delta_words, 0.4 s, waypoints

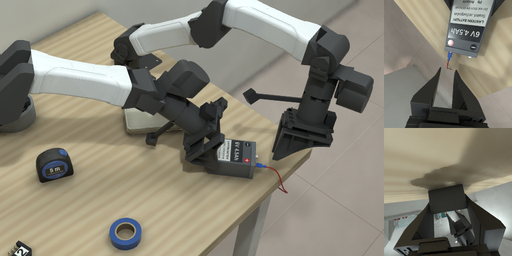R 101 893 780, 78 62 -7, 10 -2 99, 70. L 227 851 757, -16 92 -35, 13 37 92, 31. Camera 921, 4 72 69, 100 -6 0

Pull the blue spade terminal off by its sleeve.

R right 0 close 4 L left 21 down 10 away 1 tipaway 3 ccw 1 tipleft 3
